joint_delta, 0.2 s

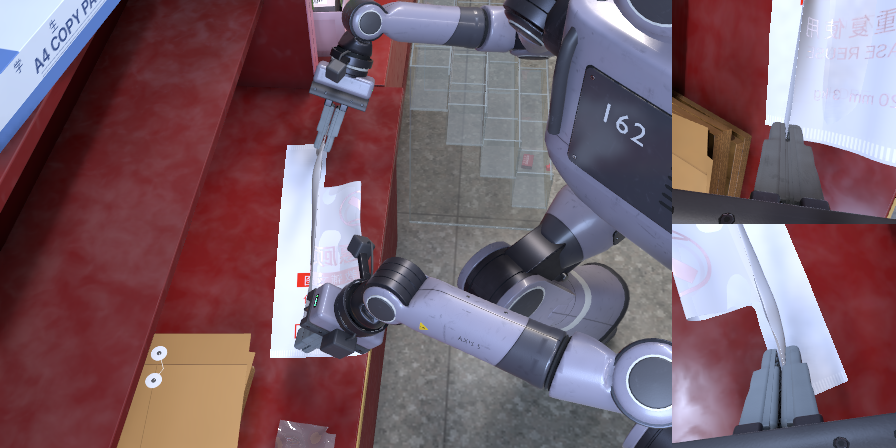R joints -40 26 57 120 73 -79 109, 253 -503 40, 57 16 -80, 61 -73 30, 6. L joints 63 -15 -79 56 50 -53 114, 497 -210 44, 33 -50 -80, -57 57 -60, 2. Torso joints 16. Camera 757 307 968, -34 -54 -77, -80 60 -7

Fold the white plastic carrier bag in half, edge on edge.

R506499494492490512488494 L492499498490487526497498
